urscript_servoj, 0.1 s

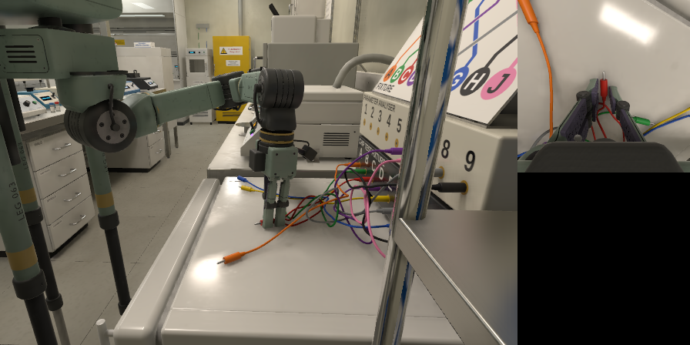R joints -58 97 80 126 -104 -93 82, 592 -48 19, -5 -3 -100, -48 88 0, 18. Torso joints 618. Base. Camera 638 -609 309, -12 94 -33, 99 13 0
servoj([-1.0065, 1.6909, 1.4041, 2.2042, -1.8203, -1.6234, 1.4296])
rq_move(218)
set_torso([0.618])
set_base([0.000, 0.000, 0.0000])

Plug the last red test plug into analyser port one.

servoj([-1.0071, 1.6880, 1.4070, 2.1957, -1.8173, -1.6247, 1.4397])
rq_move(217)
set_base([0.000, 0.000, -0.0001])
